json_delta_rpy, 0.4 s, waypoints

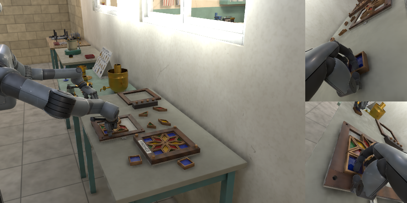R 539 -73 840, 0 8 -100, 29 95 8, 1, tips 16 34 108, 25 57 109, 6 45 64, -14 43 57. L 547 432 829, 13 -17 -98, -57 79 -22, 0, tips 17 -36 108, 25 -56 109, 6 -44 75, -13 -40 66. Base. Camera 242 -1384 1547, 36 86 -37, 92 -39 -2

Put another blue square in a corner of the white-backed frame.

{"right": {"position": {"x": 2.3, "y": -21.1, "z": 34.8}, "rotation": {"roll": -0.9, "pitch": 0.3, "yaw": -6.5}, "grip": 0.04, "thumb": {"thumb_x": 0.5, "thumb_y": -2.0, "thumb_z": -0.1}, "index": {"index_x": 0.9, "index_y": 4.9, "index_z": 0.0}, "middle": {"middle_x": 0.0, "middle_y": -1.1, "middle_z": 10.0}, "ring": {"ring_x": 0.2, "ring_y": -2.6, "ring_z": 9.1}}, "left": {"position": {"x": -0.4, "y": 0.6, "z": -0.9}, "rotation": {"roll": 0.1, "pitch": 0.1, "yaw": 0.0}, "thumb": {"thumb_x": 0.4, "thumb_y": -3.1, "thumb_z": -2.0}, "index": {"index_x": -0.2, "index_y": 4.7, "index_z": -2.3}, "middle": {"middle_x": 0.0, "middle_y": 0.0, "middle_z": -2.0}, "ring": {"ring_x": 0.0, "ring_y": 0.0, "ring_z": -1.4}}}
